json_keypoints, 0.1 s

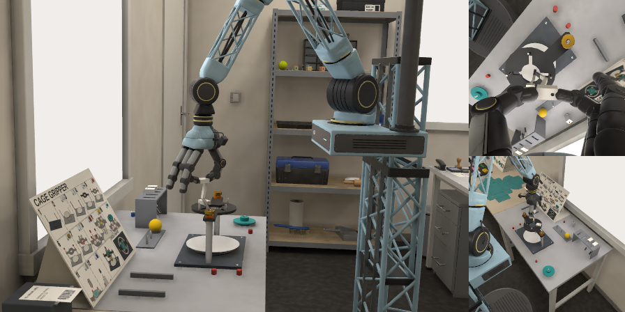R 565 231 235, -1 0 -100, 76 65 0, 29, tips 0 -27 157, 30 94 176, 0 25 159, -30 100 175. Base. Camera 516 1873 574, -3 -99 -15, -100 2 3
{"arm": {"points": [565.3, 230.3, 355.0, 545.9, 214.7, 235.0, 583.4, 246.5, 234.9], "thumb": [0.0, -27.4, 157.1], "index": [30.3, 94.0, 175.8], "middle": [0.0, 25.1, 158.9], "ring": [-30.3, 99.5, 174.8]}, "base": [0.0, 0.0, 0.000]}

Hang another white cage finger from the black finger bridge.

{"arm": {"points": [565.3, 229.9, 329.6, 551.8, 219.3, 209.6, 578.1, 241.5, 209.6], "thumb": [0.0, -11.9, 149.9], "middle": [0.0, 0.9, 145.5], "ring": [-30.3, 99.3, 174.9]}}
